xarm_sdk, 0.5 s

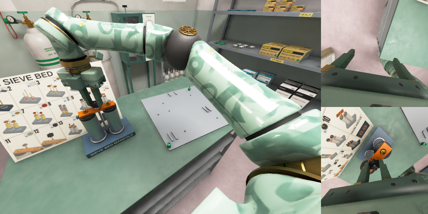R 563 -38 207, 0 0 -100, -62 -78 0, 27. L 410 407 231, 0 0 -100, 0 -100 0, 110. Base. Head -34 40. Camera 163 -47 460, 63 -43 -65, -56 -83 0
right.set_servo_cartesian([563.2, -37.8, 207.0, -179.9, -0.2, -38.4])
right.set_gripper_position(208)
left.set_servo_cartesian([410.2, 407.3, 231.5, 179.9, 0.1, 0.0])
left.set_gripper_position(850)
base.move(0.0, 0.0, 0.0)
head.move(-34.3, 40.2)

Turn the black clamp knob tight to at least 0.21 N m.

right.set_servo_cartesian([561.5, -39.0, 207.3, -179.9, -0.2, -103.9])
right.set_gripper_position(0)
left.set_servo_cartesian([409.4, 406.8, 232.1, 180.0, 0.0, 0.0])
base.move(0.0, 0.2, 0.0)
head.move(-34.2, 40.2)
